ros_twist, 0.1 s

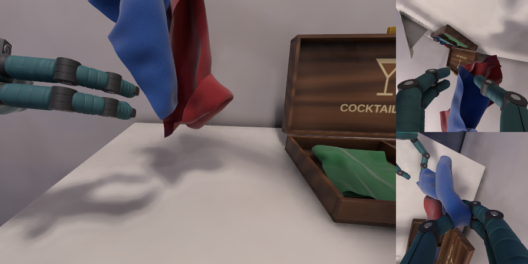R 507 87 379, 36 13 -93, 86 34 38, 0, tips 0 -2 145, 12 4 148, -12 2 146. L 405 121 162, 42 -87 -25, 79 49 -36, 39, tips 0 28 145, 12 -27 146, -12 -28 147. Base. Head 6 22. Camera 201 9 214, 92 9 -37, 10 -99 0

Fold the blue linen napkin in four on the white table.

right_twist: {linear: {x: 0.000, y: 0.000, z: 0.000}, angular: {x: 0.00, y: 0.00, z: 0.00}}
right_gripper: {position: 0.000}
right_thumb: {thumb_x: 0.000, thumb_y: 0.000, thumb_z: 0.000}
right_index: {index_x: 0.000, index_y: 0.000, index_z: 0.000}
right_middle: {middle_x: 0.000, middle_y: 0.000, middle_z: 0.000}
left_twist: {linear: {x: -0.003, y: -0.004, z: -0.002}, angular: {x: -0.04, y: -0.01, z: 0.06}}
left_gripper: {position: 0.039}
left_thumb: {thumb_x: 0.000, thumb_y: 0.000, thumb_z: 0.000}
left_index: {index_x: 0.000, index_y: 0.000, index_z: 0.000}
left_middle: {middle_x: 0.000, middle_y: 0.000, middle_z: 0.000}
cmd_vel: {linear: {x: 0.000, y: 0.000}, angular: {z: 0.00}}
head: {pan: 0.00, tilt: 0.00}
